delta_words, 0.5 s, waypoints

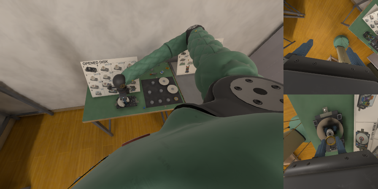R -129 692 395, 0 100 0, -15 0 99, 32. L -677 129 86, 0 100 0, 85 0 52, 110. Base. Head -32 58. Camera 770, 0 85 53, 100 -1 0

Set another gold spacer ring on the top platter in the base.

R left 16 down 9 near 1 tipaway 0 close 9 L right 0 B500500500 E501500
